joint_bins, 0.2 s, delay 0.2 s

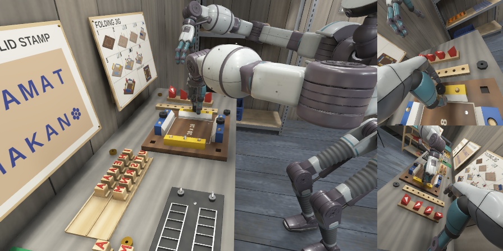R joints 131 74 -81 91 118 -77 -44, 716 -461 210, 0 1 -100, 49 87 1, 119, tips 22 -35 139, 30 150 140, 6 151 141. L joints 130 21 -97 93 105 -50 -18, 718 -172 69, -1 1 -100, -9 100 1, 27, tips 22 -25 153, 22 -90 154, 9 -54 92. Torso joints 292. Camera 893 695 479, -14 -86 -50, -99 15 1

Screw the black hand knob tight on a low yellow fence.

128 128 128 128 128 128 128 255 128 128 128 128 128 128 128 128 128 139 128 116 137 106 137 177 57 128 128 128 128 128 128 128 128 128 127
